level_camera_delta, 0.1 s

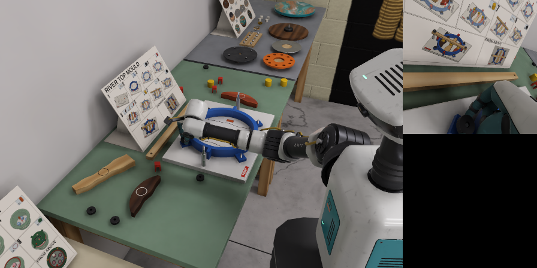R -75 919 1149, 1 100 0, -38 0 92, 12, tips 15 28 125, 16 65 126, 6 45 69, -10 41 62, -22 40 56. Base. Camera 970, 0 61 79, 100 1 0

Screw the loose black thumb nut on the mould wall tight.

R500499499500500500501t502498500i498502500m500500499r500500499l500500500 B500500500
